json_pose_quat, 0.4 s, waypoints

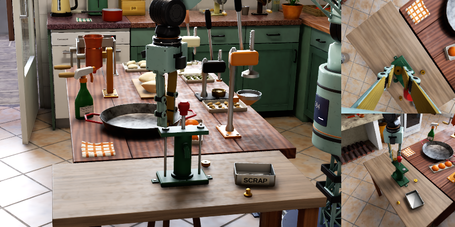R 878 435 983, 0 0 -100, -68 -73 -1, 31. Camera 1190 2127 1562, -18 -93 -31, -98 18 1
{"arm": {"position": [0.878, 0.435, 0.983], "rotation": [0.003, -0.930, 0.368, -0.001], "gripper": 0.031}}

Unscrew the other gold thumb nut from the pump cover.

{"arm": {"rotation": [0.001, -0.997, 0.072, -0.001], "gripper": 0.012}}
